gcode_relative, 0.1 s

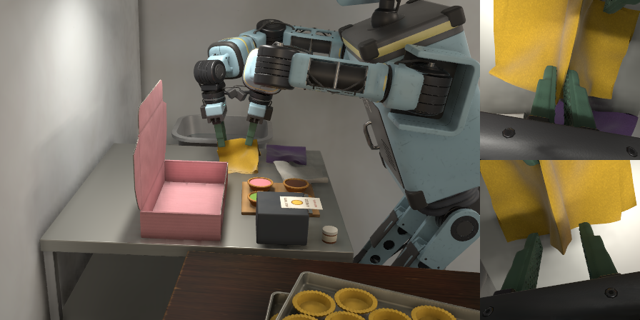R 519 -94 68, -19 1 -98, 6 100 0, 40. L 438 -85 73, 19 -1 -98, -6 -100 0, 10. Base. Camera 460 1450 580, 0 -94 -35, -100 -1 3

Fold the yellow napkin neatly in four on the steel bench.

T1 G91 G1 X0.0 Y0.0 Z-2.7 A0.0 B0.0 C0.0 S43.6
T2 G91 G1 X0.0 Y0.0 Z0.0 A0.0 B0.0 C0.0 S5.0
